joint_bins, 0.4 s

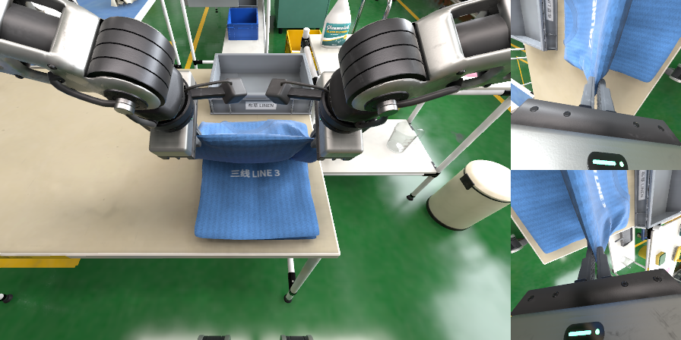R joints 110 37 -111 129 -111 75 6, 410 -110 219, 46 0 -89, 89 0 46, 6. L joints 115 35 -116 129 -109 70 8, 411 109 219, 46 0 -89, -89 0 -46, 7. Torso joints 452. Base. Head 0 53. Camera 114 0 517, 60 0 -80, 0 -100 0

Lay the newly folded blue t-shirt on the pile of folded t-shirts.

122 125 119 138 117 127 144 12 119 127 123 139 115 129 143 12 128 128 128 128 128 128
